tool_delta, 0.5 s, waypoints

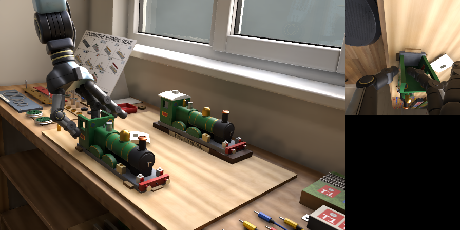R -220 322 850, 32 92 -23, 72 -8 69, 21, tips 0 -23 176, 30 123 159, 0 21 178, -30 115 165. Camera 397, 2 30 95, 100 -7 0

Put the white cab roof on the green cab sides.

R477507449499502497510t500494500i500501499m500506500r500506495
